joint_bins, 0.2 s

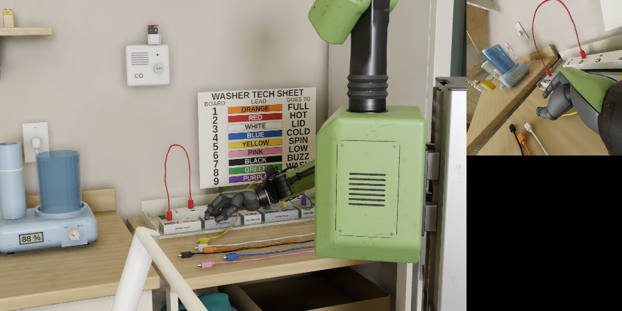R joints -25 78 67 44 145, 457 -526 62, 44 80 -41, 88 -48 -1, 12, tips 15 27 124, 15 66 125, 6 43 74, -10 41 66. Torso joints 647. Base. Camera 30 1053 542, 22 -96 -19, -97 -23 -1

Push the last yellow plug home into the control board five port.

116 136 137 111 121 33 128 128 128 128 128 128 128 128 128 128 128 128 128 128 128 128
